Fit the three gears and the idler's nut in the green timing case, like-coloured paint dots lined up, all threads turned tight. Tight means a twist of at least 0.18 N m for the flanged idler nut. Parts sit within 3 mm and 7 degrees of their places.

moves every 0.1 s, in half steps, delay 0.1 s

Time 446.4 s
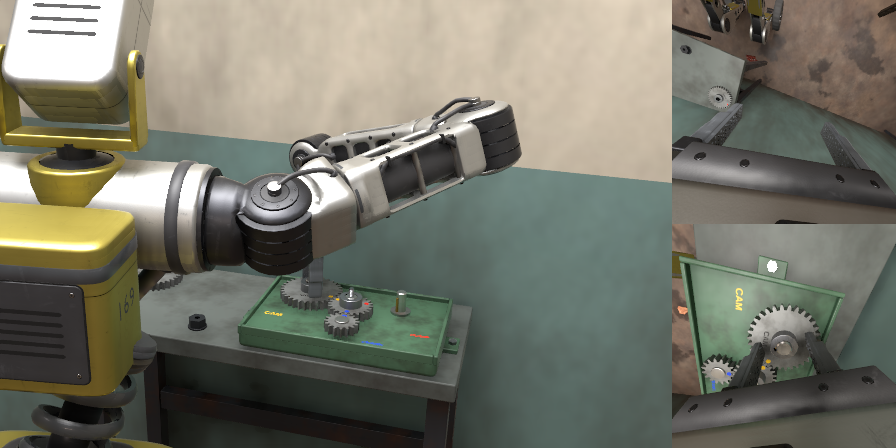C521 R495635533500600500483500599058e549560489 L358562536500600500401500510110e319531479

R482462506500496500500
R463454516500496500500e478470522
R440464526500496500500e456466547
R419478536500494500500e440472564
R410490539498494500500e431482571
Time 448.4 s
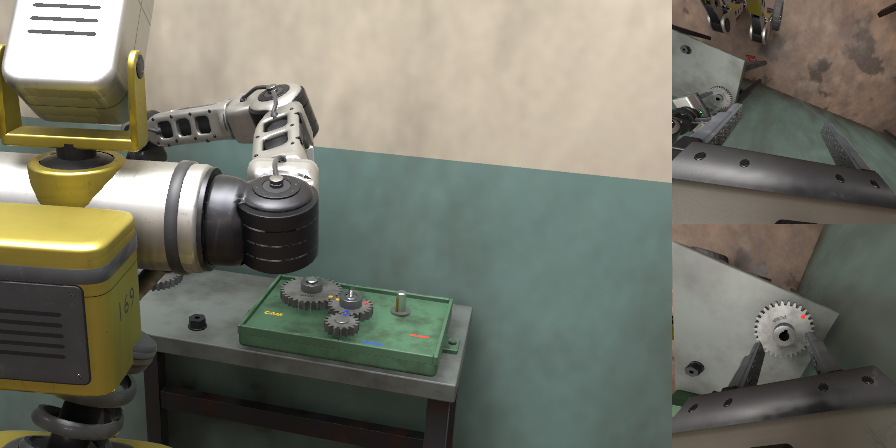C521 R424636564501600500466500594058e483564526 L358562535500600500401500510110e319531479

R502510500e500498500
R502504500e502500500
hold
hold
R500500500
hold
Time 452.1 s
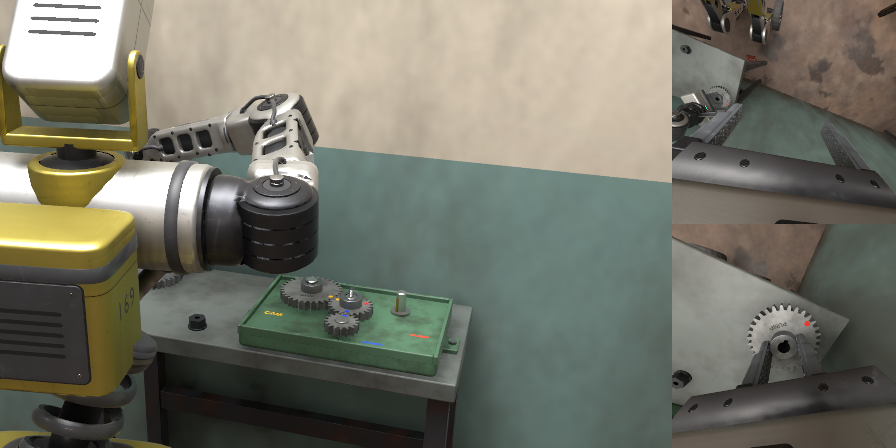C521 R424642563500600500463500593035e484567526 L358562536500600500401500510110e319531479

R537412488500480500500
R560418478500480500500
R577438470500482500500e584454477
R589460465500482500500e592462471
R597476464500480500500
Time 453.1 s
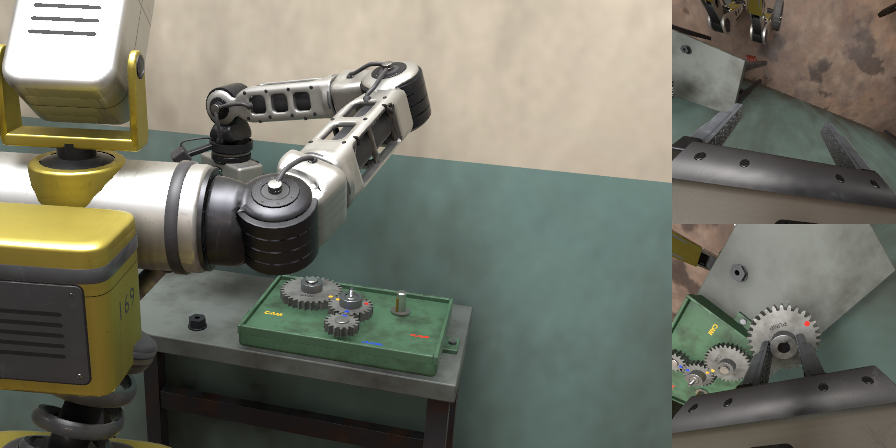C521 R464620549500600500433500574035e525553511 L358562536500600500401500510110e319531479

R599496462500482500500e578512432
R599496462500482500500e571516426
R599496462500480500500e566520421
R599496462500480498500e560522418
R599496462498482498500
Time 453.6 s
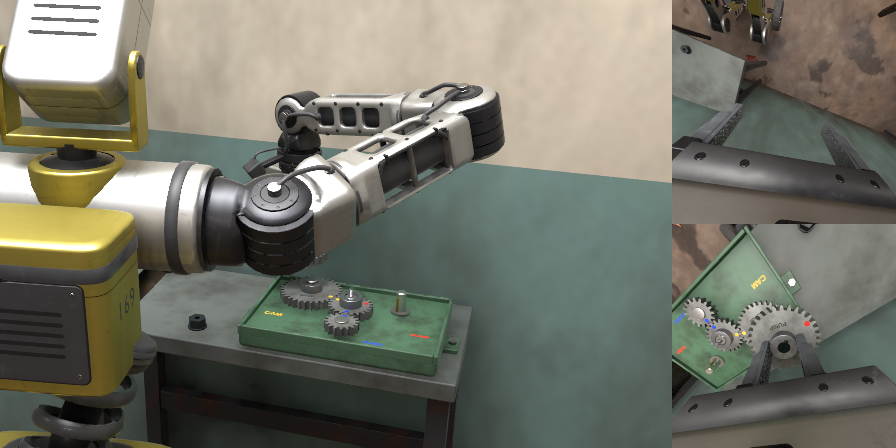C521 R491620538499600501420499560035e546557491 L358562536500600500401500510110e319531479

R599496464498482500500
R599498464500482500500
R597500464500480498500
R587504465500480498500
R573508470500482500500
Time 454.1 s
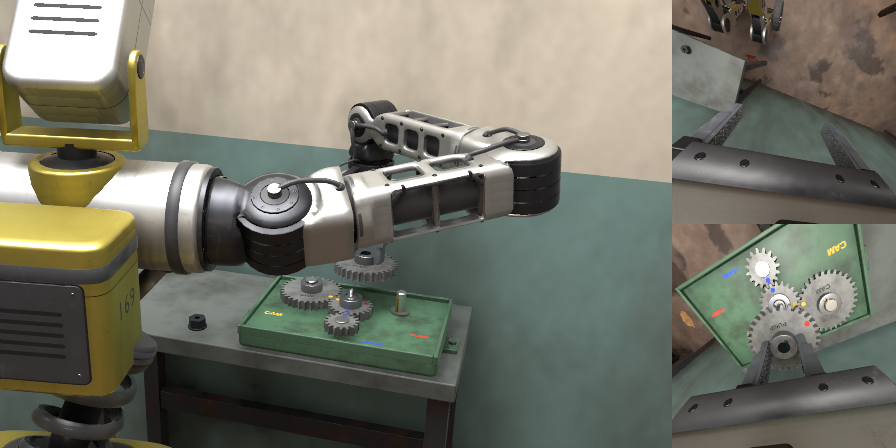C521 R519621528500600500410500544035e558567468 L358562536500600500401500510110e319531479

R550510481500488500500
R527510491500492498500
R510508497
R502506500
R500504500
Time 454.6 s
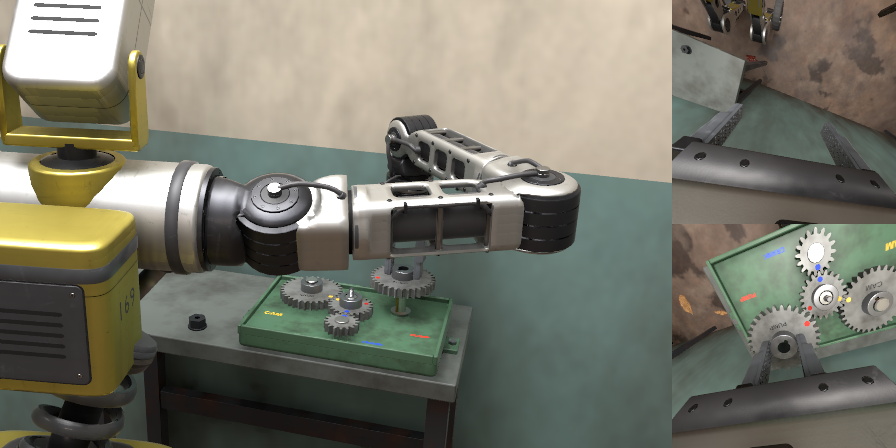C521 R531625524500600500406500534035e560573458 L358562536500600500401500510110e319531479

R500500500
hold
hold
R498498500
R498502500
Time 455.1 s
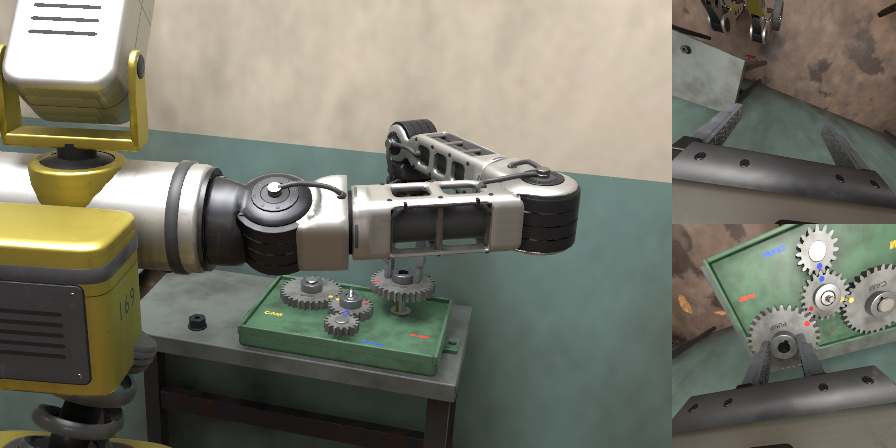C521 R531626524500600500406500534035e560574458 L358562536500600500401500510110e319531479

R500504498
R500506498
R498510500
R500514500
R500514500
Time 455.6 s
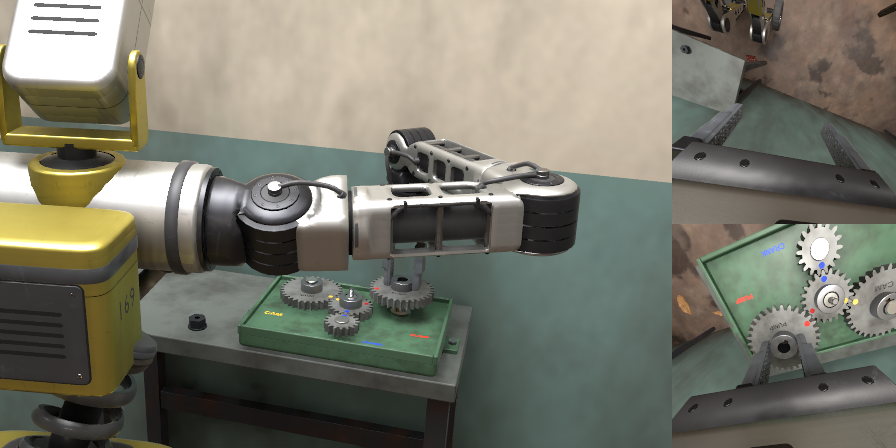C521 R531629524500600500406500534035e560574458 L358562536500600500401500510110e319531479

R500514498
R498512500
R498512500
R500510500
R500506500
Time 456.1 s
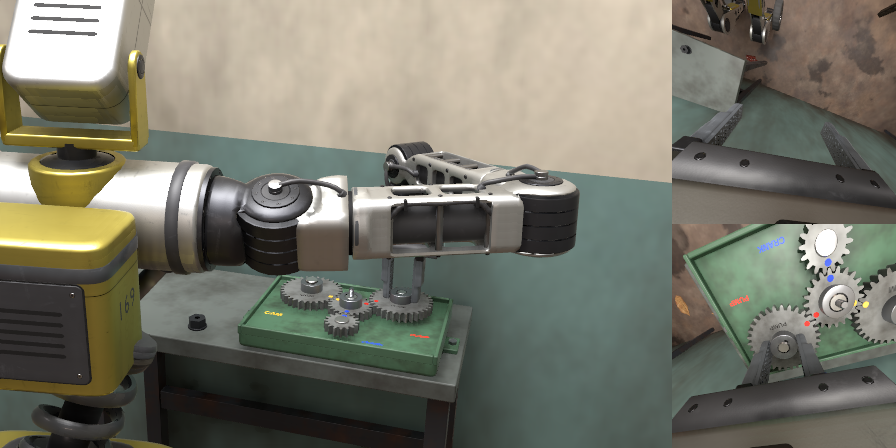C521 R531635524500600500406500534035e560575458 L358562536500600500401500510110e319531479

hold
hold
hold
R500500500500500500523
R500498500
R500498498
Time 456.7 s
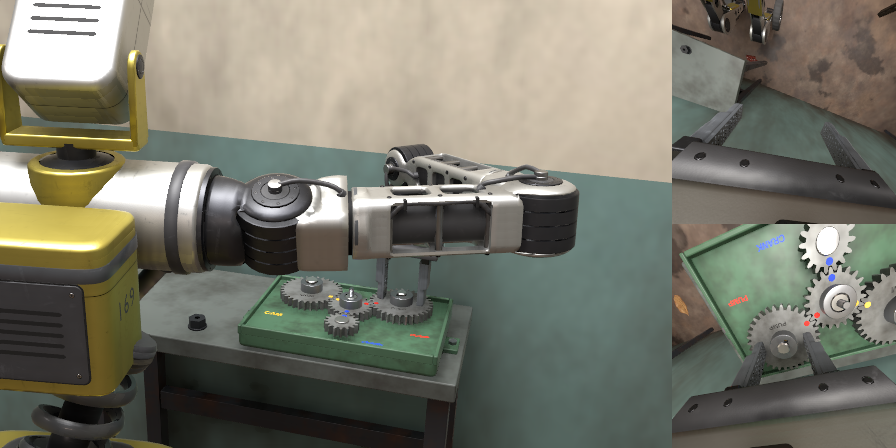C521 R531635524500600501406500534058e560575458 L358562536500600500401500510110e319531479

hold
hold
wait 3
R500488500500498500486
R496476500500494500500
R480462500500486500500
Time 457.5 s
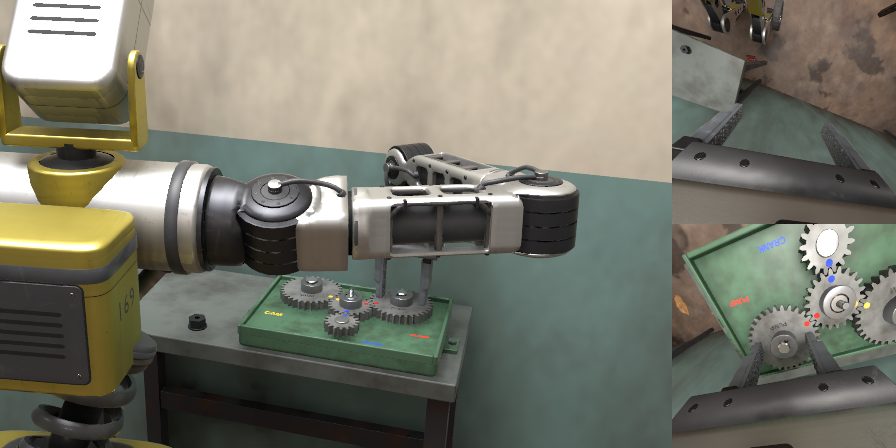C521 R531634524500600500406500534058e560575458 L358562536500600500401500510110e319531479

R458456498500480500500e496480519
R427466497500480500500e493468535
R405478498500480500500e489468553
R397490496498480500500e485468566
R395496497498478502500e477464573
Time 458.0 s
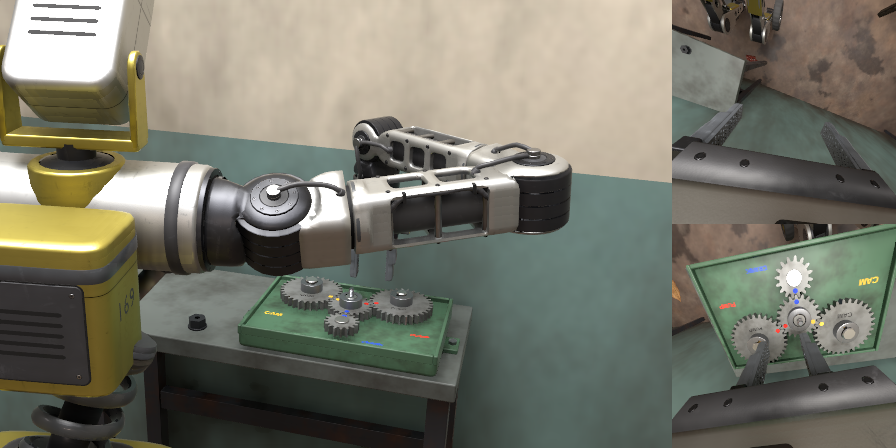C521 R515625523501600501402501517044e559569465 L358562535500600500401500510110e319531479

R395498497500478502500e466462580
R395500497500480500500e460464584
R395500499500480502500e450466585
R393500499500480502500
R393504497500480502500
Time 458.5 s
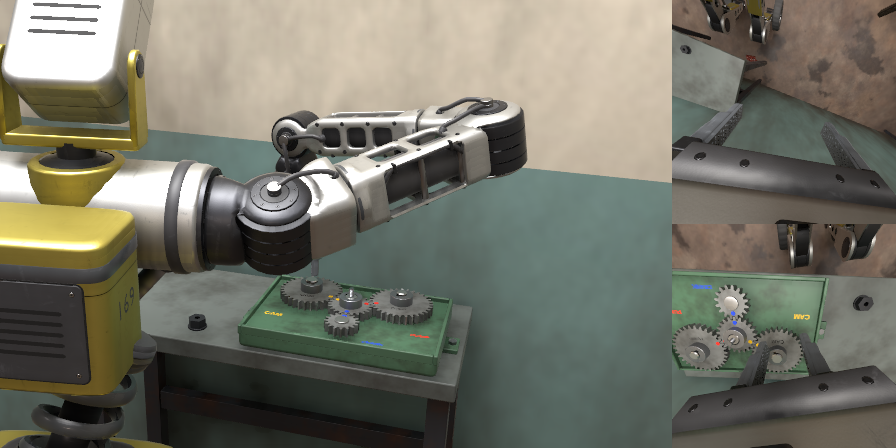C521 R486624522501600500400501497044e549559488 L358562536500600500401500510110e319531479

R395510497500478502500
R397520498500478502500e416490579
R403532500500480502500e413498571
R424546500500480502500
R448554499500480502500
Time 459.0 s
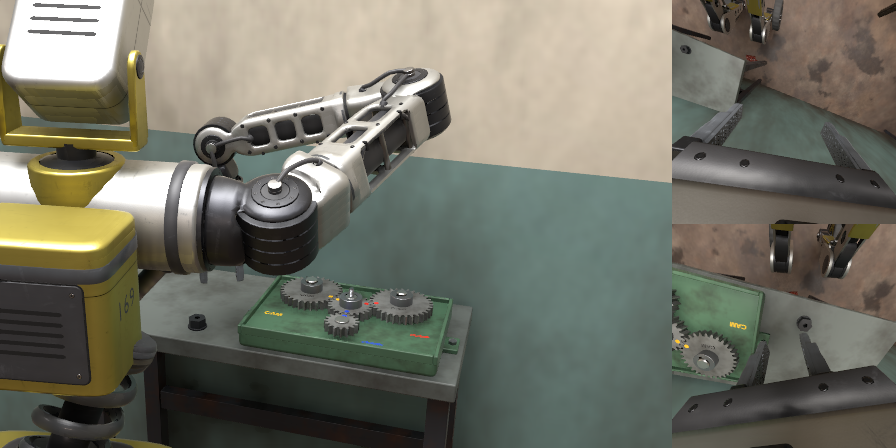C521 R456630521501600500403501475044e523556514 L358562536500600500401500510110e319531479

R472546499500484502500
R490532501500490502500
R498522502
R500516500500500500500
R500508500
